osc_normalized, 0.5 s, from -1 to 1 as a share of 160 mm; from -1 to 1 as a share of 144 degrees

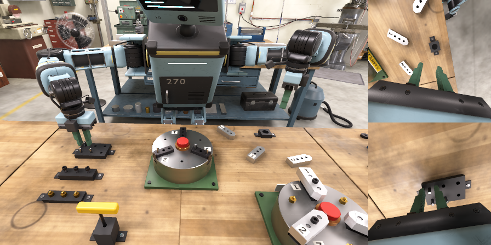R 449 -396 35, 0 0 -100, 6 100 0, 24. L 410 345 171, 0 0 -100, -83 56 0, 34. Base. Camera 1016 -58 480, -84 5 -54, 5 100 2

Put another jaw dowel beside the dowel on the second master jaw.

[0.000, 0.003, 0.022, 0.000, 0.000, -0.003, 1.00, 0.000, 0.000, 0.000, 0.000, 0.000, 0.000, 0.38, 0.000, 0.000, 0.000]
